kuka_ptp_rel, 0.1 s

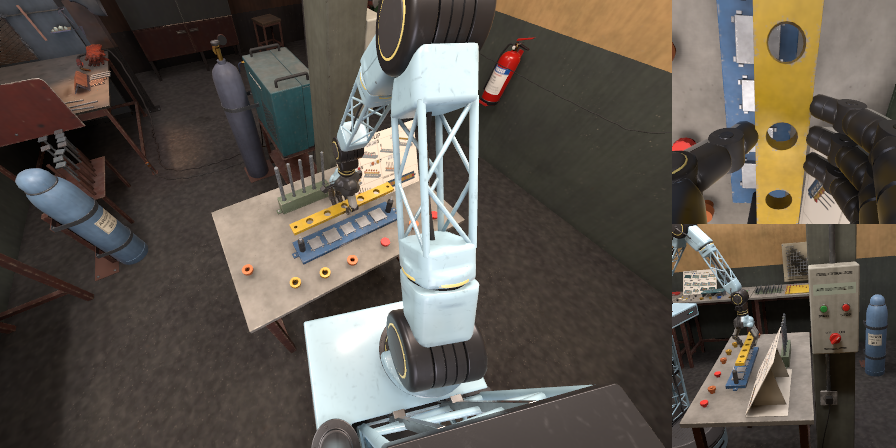R joints 3 35 6 117 -7 28 -9, 639 25 152, 1 1 -100, 96 30 1, 42, tips 0 -35 176, 30 30 178, 0 30 178, -30 30 178. Torso joints 608. Camera 11 189 929, 57 -12 -82, -20 -98 0

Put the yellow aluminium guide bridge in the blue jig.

PTP_REL {A1 0.09, A2 -0.21, A3 -0.01, A4 0.51, A5 -0.01, A6 -0.32, A7 -0.05}
GRIP(27.4)
